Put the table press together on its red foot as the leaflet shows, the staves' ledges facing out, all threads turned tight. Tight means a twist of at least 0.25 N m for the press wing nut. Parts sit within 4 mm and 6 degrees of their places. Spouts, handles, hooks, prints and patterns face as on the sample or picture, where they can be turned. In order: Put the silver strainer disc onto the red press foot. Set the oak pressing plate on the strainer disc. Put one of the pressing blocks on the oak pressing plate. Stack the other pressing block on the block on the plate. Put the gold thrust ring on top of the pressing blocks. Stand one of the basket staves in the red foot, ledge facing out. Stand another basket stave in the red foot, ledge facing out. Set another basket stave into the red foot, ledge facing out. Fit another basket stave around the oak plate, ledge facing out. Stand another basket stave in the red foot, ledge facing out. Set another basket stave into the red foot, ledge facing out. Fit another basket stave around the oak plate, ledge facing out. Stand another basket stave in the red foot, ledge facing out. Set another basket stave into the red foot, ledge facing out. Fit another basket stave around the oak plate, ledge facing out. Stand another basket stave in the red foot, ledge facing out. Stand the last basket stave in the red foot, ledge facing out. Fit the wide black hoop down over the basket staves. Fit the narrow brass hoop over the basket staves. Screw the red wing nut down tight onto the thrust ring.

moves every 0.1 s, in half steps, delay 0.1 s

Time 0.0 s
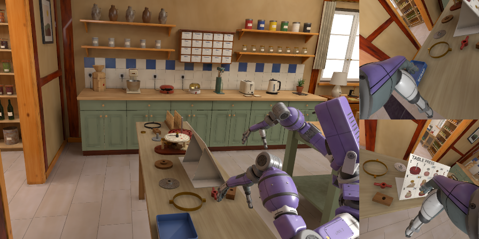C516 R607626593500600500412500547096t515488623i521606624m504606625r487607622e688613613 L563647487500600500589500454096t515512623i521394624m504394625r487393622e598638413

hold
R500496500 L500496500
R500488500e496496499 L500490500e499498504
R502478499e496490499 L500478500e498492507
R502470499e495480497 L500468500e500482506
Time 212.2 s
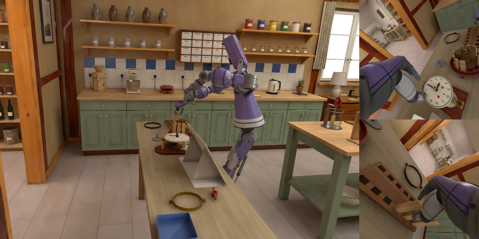C516 R504664881486594532404494473021t514521624i515572626m506544574r490540566e595603913 L523600718500600500591500459021t515478624i515428625m506457574r490460566e613555680

hold
R498500499
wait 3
Rt501505500i500494499
hold
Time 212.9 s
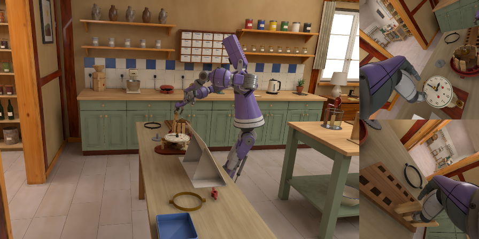C516 R503664881486594532404494473021t514521624i515572626m506544574r490540566e595603913 L523600718500600500591500459021t515478624i515428625m506457574r490460566e613555680

Ri500494500
Rt500504500i500496500
Rt500503500i500496500
Rt500504500i500495500
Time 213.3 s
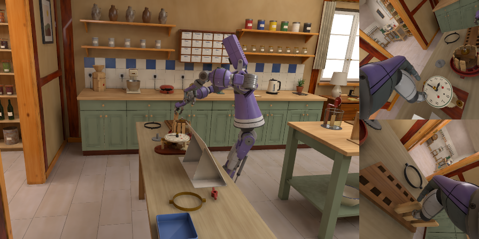C516 R503664881486594532404494473013t515527624i515566625m506544574r490540566e595603913 L523600718500600500591500459021t515478624i515428625m506457574r490460566e613555680

Rt500504500i500496500
Rt500504500i500496500
Rt500504500i501495500
Rt500504500i501495500
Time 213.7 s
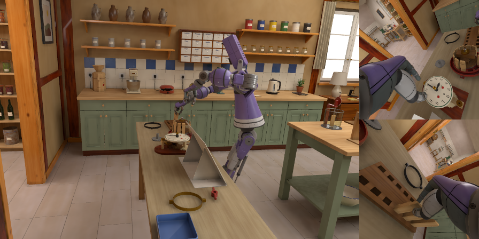C516 R503664881486594532404494473006t515531624i516561625m506544574r490540566e595603913 L523600718500600500591500459021t515478624i515428625m506457574r490460566e613555680

Rt500504500i501495500
Rt499504500i500495500
Rt499500500i500497500
Rt500504499i500495498
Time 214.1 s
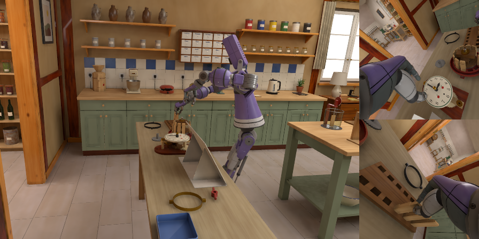C516 R503664881486594532404494473000t515535625i516556626m506544574r490540566e595603913 L523600718500600500591500459021t515478624i515428625m506457574r490460566e613555680

Rt501509497i501491496m500500497r500500497
Rt502513495i502489495
R500490500t502512496m500500497r500500497
R500472500t502512496i502489496m500500497r500500497
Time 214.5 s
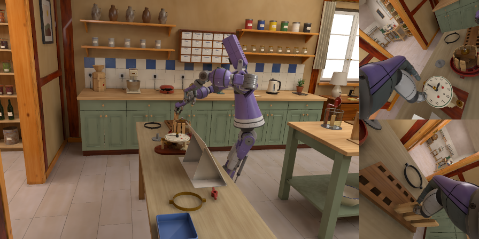C516 R503664881486594532404494473000t515535624i516555625m506544572r490540564e595603913 L523600718500600500591500459021t515478624i515428625m506457574r490460566e613555680

R500456492500494500500m500500497r500500497
R503454472500482500500m500500497e496472509
R507454452500472500500m500500497r500501497
R512450440500466500500
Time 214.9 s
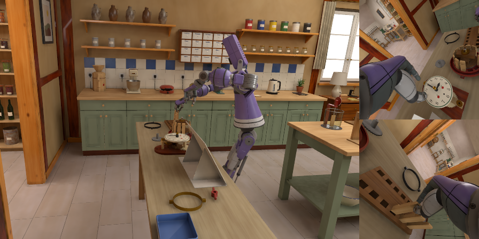C516 R503656878484594531406494468000t515536624i516555625m506544569r490540560e595599914 L523600718500600500591500459021t515478624i515428625m506457574r490460566e613555680

R516446433500462500500m500500497r500501497
R519442426500460500500
R521442421500460500500m500500497r500501498
R523444421498460499500
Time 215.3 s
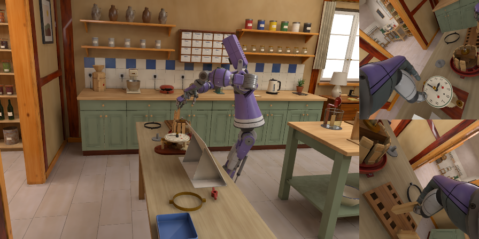C516 R506645864476594526417494444000t515536624i516555625m506544565r490541557e593594915 L523600718500600500591500459021t515478624i515428625m506457574r490460566e613555680

R523444421498460499500
R525446418500460500500
R527448418500460500500e471474485
R525452420500462500500e470474483
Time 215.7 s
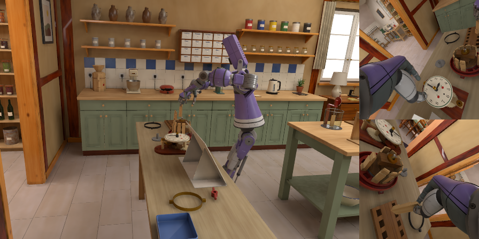C516 R511633847469594518437494423000t515536624i516555625m506544564r490542556e589590914 L523600718500600500591500459021t515478624i515428625m506457574r490460566e613555680

R523456421498462501500e469478478
R523458419498462501500
R521462421499460498500
R521468426499460498500
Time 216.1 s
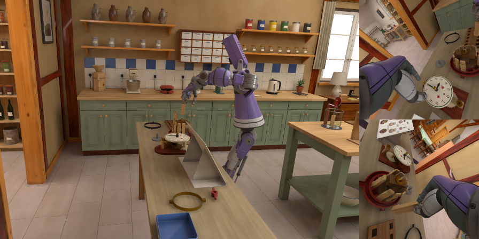C516 R516624830465593508461493408000t515536624i516555625m506544564r490542556e582585909 L523600718500600500591500459021t515478624i515428625m506457574r490460566e613555680

R519470426498460501500
R517476429498462501500
R516482431500462500500
R513486434500462500500
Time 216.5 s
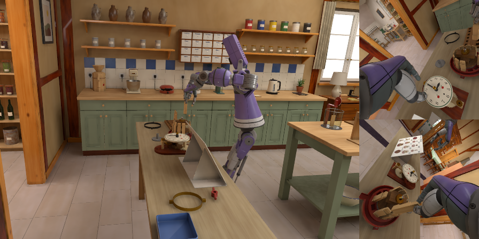C516 R520618814465594498489493401000t515536624i516555625m506544564r490542556e575583902 L523600718500600500591500459021t515478624i515428625m506457574r490460566e613555680

R511490437500460500500
R510494441499460498500
R509502443499462498500
R506508448498462501500
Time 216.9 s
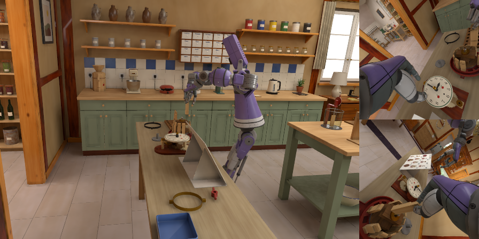C516 R523615800467594488517493402000t515536624i516555625m506544564r490542556e567584892 L523600718500600500591500459021t515478624i515428625m506457574r490460566e613555680

R503514453498462501500
R505522457500460500500e477512446
R502530464500462500500
R500538471501462502500
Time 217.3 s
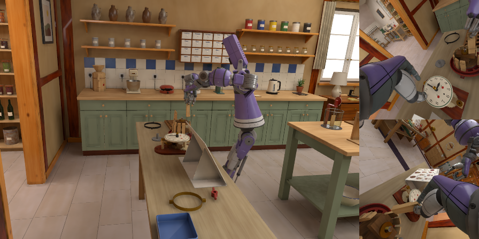C516 R524618789473594479544492410000t515536624i516555625m506544564r490542556e562587880 L523600718500600500591500459021t515478624i515428625m506457574r490460566e613555680

R499540482500468500500
R499538490500476500500
R499526496500486500500
R500512500
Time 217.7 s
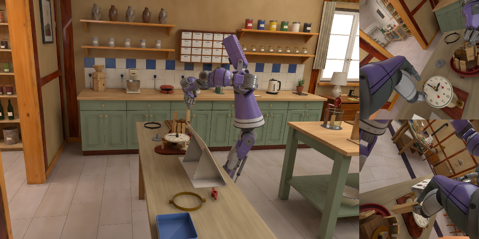C516 R524626785478594473563492423000t515536624i516555625m506544564r490542556e560591872 L523600718500600500591500459021t515478624i515428625m506457574r490460566e613555680

hold
hold
hold
R500514500
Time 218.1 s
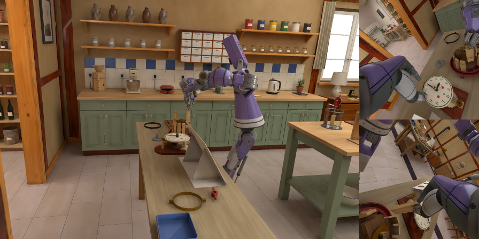C516 R524628785479594472565492425000t515536624i516555625m506544564r490542556e560592871 L523600718500600500591500459021t515478624i515428625m506457574r490460566e613555680

R502534499501500502500
R502560499
R501578498501500502500e510532497
R499584498
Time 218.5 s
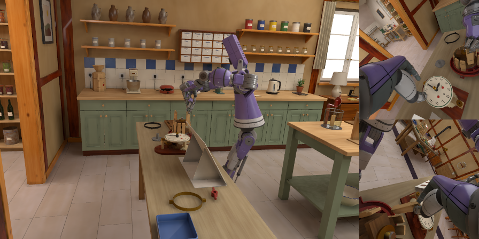C516 R524637785478594472565493424000t515536624i516555625m506544564r490542556e561596871 L523600718500600500591500459021t515478624i515428625m506457574r490460566e613555680

R500584500
R502570499
R500544500
R500522500
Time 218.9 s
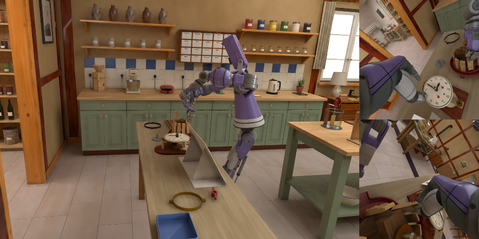C516 R524652784478594473565493425000t515536624i516555625m506544564r490542556e563603869 L523600718500600500591500459021t515478624i515428625m506457574r490460566e613555680

hold
R500500500
hold
hold
R500502500
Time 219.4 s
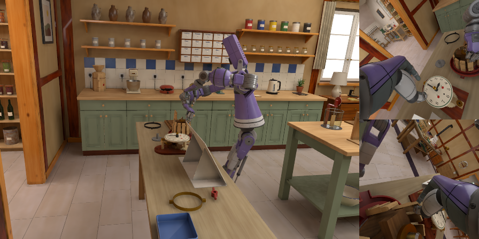C516 R524654784478594473565494424000t515536624i516555625m506544564r490542556e564605869 L523600718500600500591500459021t515478624i515428625m506457574r490460566e613555680

R500504500
R500504500
R500504500
R500506500
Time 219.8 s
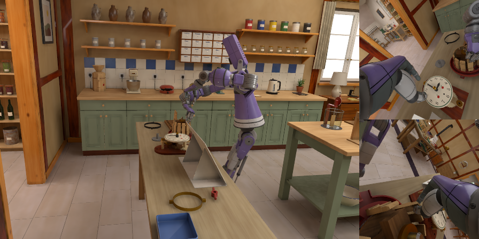C516 R524655784478594473565494424000t515536624i516555625m506544564r490542556e564605868 L523600718500600500591500459021t515478624i515428625m506457574r490460566e613555680

R500506500
R500504500
R500504500
R500506500
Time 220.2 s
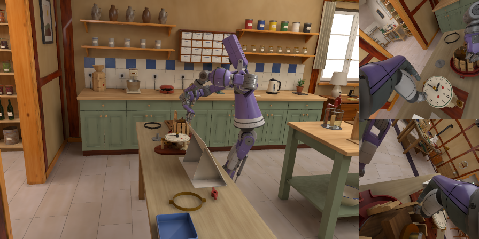C516 R524656784478594473565494425000t515536624i516555625m506544564r490542556e564606868 L523600718500600500591500459021t515478624i515428625m506457574r490460566e613555680

R500506500
R500506500
R500508500
R501512502
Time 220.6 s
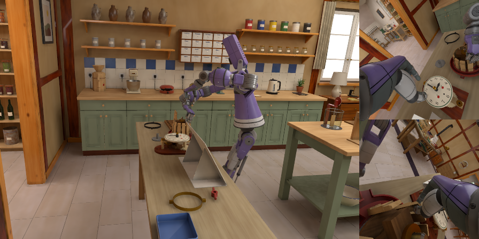C516 R524657784478594473565493424000t515536624i516555625m506544564r490542556e564606868 L523600718500600500591500459021t515478624i515428625m506457574r490460566e613555680

R500512500
hold
R500502500
hold
hold
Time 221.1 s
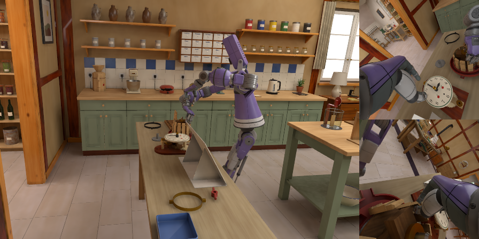C516 R524659784478594473565494424000t515536624i516555625m506544564r490542556e565607868 L523600718500600500591500459021t515478624i515428625m506457574r490460566e613555680

R500500500t502509497i501492497m500501499r500501500
R500498500t500503499i500497499m500500499
Rt500499500i500501500m500499500r500499500
Rt500499500i500501500m500499501r500499500
R500498500t500498500i500502500
R500494500t500498500i500502500
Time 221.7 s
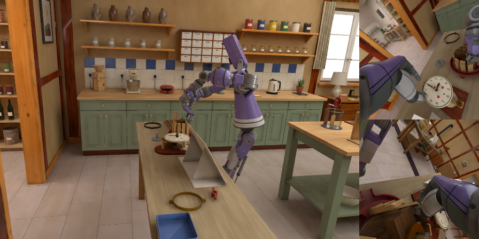C516 R524659785478594473565494424001t515534624i516556625m506544563r490542556e565607868 L523600718500600500591500459021t515478624i515428625m506457574r490460566e613555680

R500482500t500495500i499507500m500500501r500500502
R500470500502502499500m500500505r500499505
R502462508503510497500t500497500m500500504r500499505e494474523
R506462515505520495500m500498505r500499506
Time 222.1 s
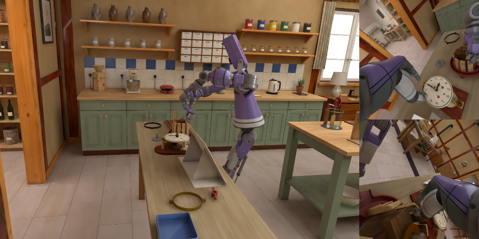C516 R524655785478594473565494424007t515530624i516562625m506544565r490541558e564606868 L523600718500600500591500459021t515478624i515428625m506457574r490460566e613555680

R506464527506530492500m500500506r500499505
R502468537506534490500i500501500r500500504
R497470549505536488500
R493474556505538488500m500500502r500500501
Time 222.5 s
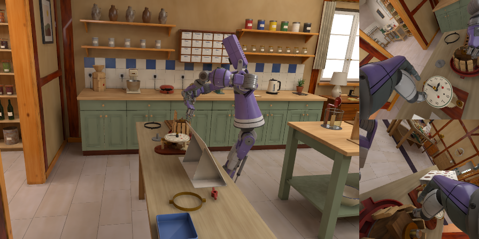C516 R525648790478596481549494413009t515529624i515564625m507543572r490540565e565601877 L523600718500600500591500459021t515478624i515428625m506457574r490460566e613555680

R488480562505536488500r500500501
R485484565503536487500
R483488571503536487500e522480550
R481490574503536487500
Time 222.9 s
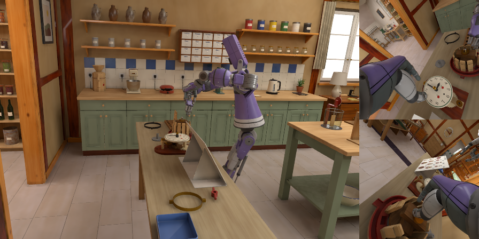C516 R523643803483598490524494403010t515529624i515565625m507543574r490540566e568597888 L523600718500600500591500459021t515478624i515428625m506457574r490460566e613555680

R479490574501536487500
R477494579500536485500
R475496580501534487500
R475496582499536488500
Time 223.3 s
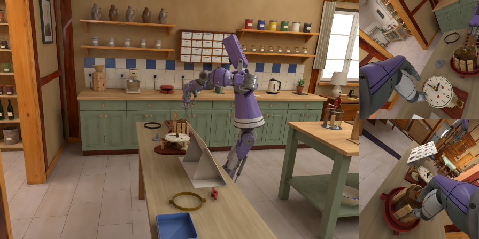C516 R520641819490599494497494400010t515529624i515565625m507543574r490540566e574594898 L523600718500600500591500459021t515478624i515428625m506457574r490460566e613555680

R475498582499536488500
R476500584497536488500e528488534
R476500584497536488500e526488532
R474500584495536489500e527490528
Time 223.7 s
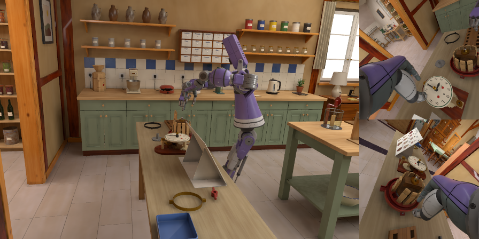C516 R515641836498600494471494405010t515529624i515565625m507543574r490540566e580593905 L523600718500600500591500459021t515478624i515428625m506457574r490460566e613555680

R476504584494536487500
R475502582495536489500
R478508583495536489500
R479506579493536491500
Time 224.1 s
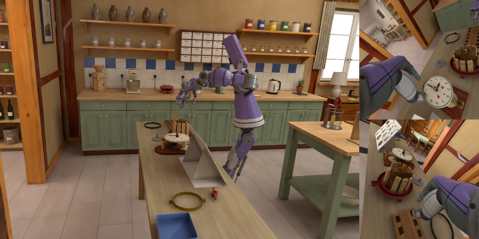C516 R510641854505599490446494416010t515529624i515565625m507543574r490540566e585591910 L523600718500600500591500459021t515478624i515428625m506457574r490460566e613555680

R479508579491536490500
R479510579492536492500
R479512579492538492500
R482516576492536492500e513498511
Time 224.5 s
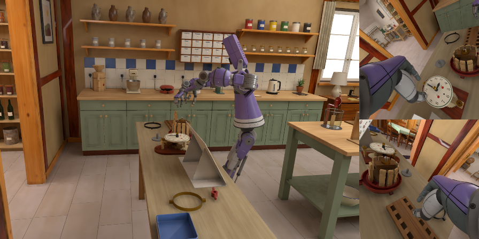C516 R505643870508598482426494434010t515529624i515565625m507543574r490540566e589592913 L523600718500600500591500459021t515478624i515428625m506457574r490460566e613555680

R483520573490536493500
R482524569490536494500
R485532565491536496500
R488544560489536497500
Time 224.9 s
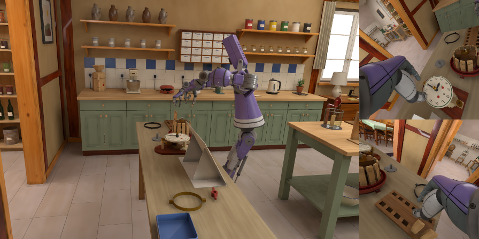C516 R502647885507596473411494456010t515529624i515565625m507543574r490540566e592593915 L523600718500600500591500459021t515478624i515428625m506457574r490460566e613555680

R492554544491528496500
R496560524495520497500
R498554507498510501500
R501546502
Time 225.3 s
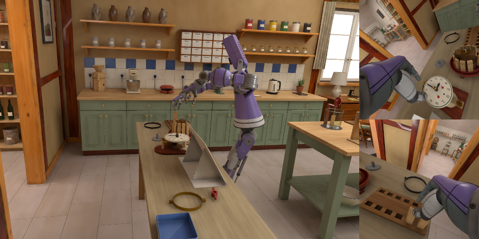C516 R500657895503594466403495476010t515529624i515565625m507543574r490540566e593598914 L523600718500600500591500459021t515478624i515428625m506457574r490460566e613555680

R500524500
R500510500
hold
hold
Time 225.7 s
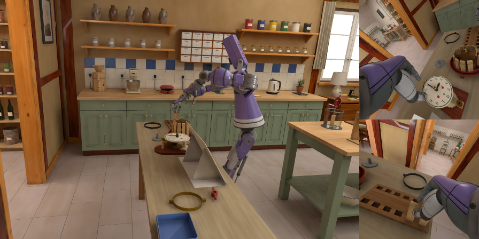C516 R500663895502594465403494477010t515529624i515565625m507543574r490540566e592601912 L523600718500600500591500459021t515478624i515428625m506457574r490460566e613555680

R499500498
R499502498
hold
hold
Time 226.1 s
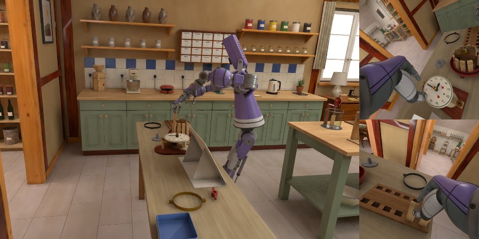C516 R500664894502594466403494477010t515529624i515565625m507543574r490540566e592601912 L523600718500600500591500459021t515478624i515428625m506457574r490460566e613555680

hold
Rt500504500i500495500
hold
Ri500495500
Rt500503500i501494500
Rt500503500i501495500
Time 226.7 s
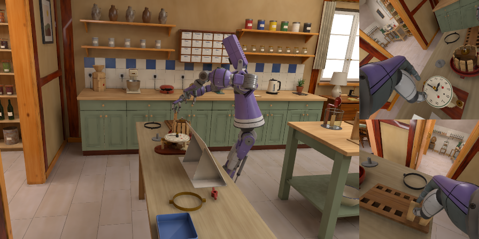C516 R500664894502594466403494477004t515532624i516560626m507543574r490540566e592601912 L523600718500600500591500459021t515478624i515428625m506457574r490460566e613555680

Rt500503500i501494500
Rt500504501i500494500
Rt500502500i500496499
Rt501507498i501492497m500500498r500500498
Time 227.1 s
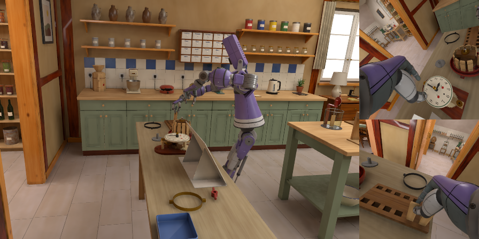C516 R500664895502594466403494477000t515534625i516556626m507543574r490540566e592601912 L523600718500600500591500459021t515478624i515428625m506457574r490460566e613555680

Rt501512495i502489495m500500497r500500497
R500492500i502489495
R500476500t501514495i502487495m500500497r500500497
R506464490500494500500t501513496m500500497r500500497e506476513
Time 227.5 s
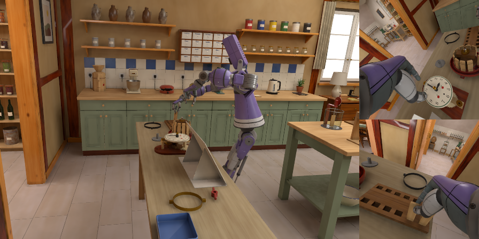C516 R500663894502594466403494477000t515535624i516554625m507543572r490540563e592601912 L523600718500600500591500459021t515478624i515428625m506457574r490460566e613555680

R517458470499486498500m500500497
R532454458499478498500m500500497r500500497
R550452450500472500500
R564450455500468500500t502513496m500500497r500501497
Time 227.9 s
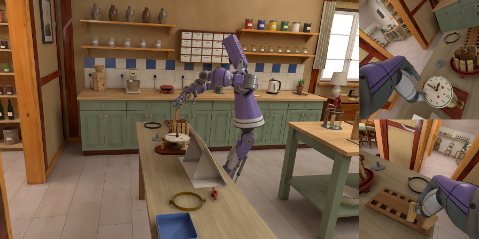C516 R503655889506594466405495469000t515536624i516554626m507543568r490541560e594596915 L523600718500600500591500459021t515478624i515428625m506457574r490460566e613555680

R569452464498466501500
R557460475498470499500m500500497r500501498
R538474487499478498500
R519484495499488498500m500501498r500501499
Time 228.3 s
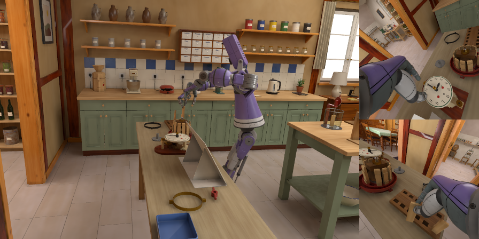C516 R516645882513594468415494448000t515536624i516554626m507543565r490542557e602593920 L523600718500600500591500459021t515478624i515428625m506457574r490460566e613555680

R508494498498494501500
hold
hold
R498500501499500498500
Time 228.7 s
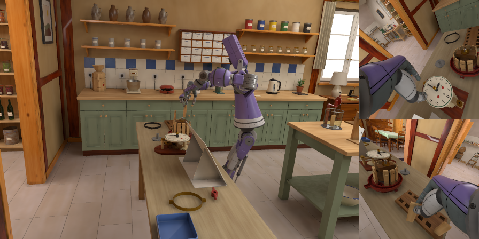C516 R519643881514594469418494443000t515536624i516554626m507544564r490542556e603592921 L523600718500600500591500459021t515478624i515428625m506457574r490460566e613555680

hold
hold
B501500502
B502498508
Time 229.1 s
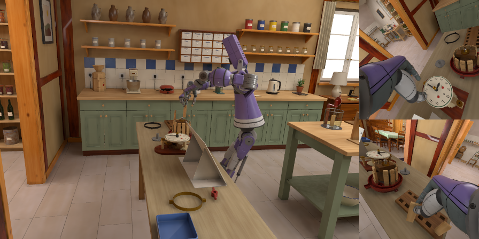C516 R519643881515594468418494444000t515536624i516554626m507544564r490542556e602592921 L523600718500600500591500459021t515478624i515428625m506457574r490460566e613555680

B504496518
R500500500 B507494528
B510492537
B512491546
